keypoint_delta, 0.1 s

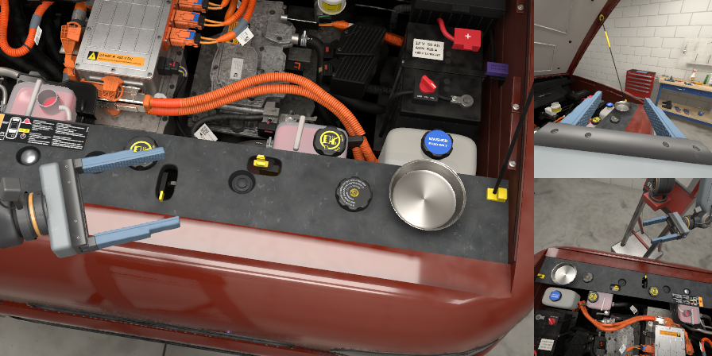R -158 859 336, 96 10 25, 25 6 -97, 98. Camera 1201, -1 93 38, 100 1 0

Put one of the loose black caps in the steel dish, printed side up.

R483521516479528519501519525
